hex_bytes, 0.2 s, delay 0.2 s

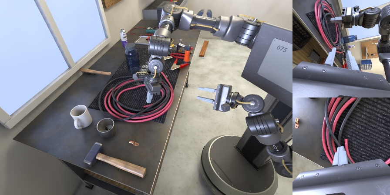R -40 576 579, -24 96 -14, -32 5 94, 0. L 207 510 536, -78 19 59, 16 -85 49, 33. Camera 646, -6 69 72, 100 9 0

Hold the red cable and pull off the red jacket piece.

87085785179A7308BCD617FF800800800800800B32
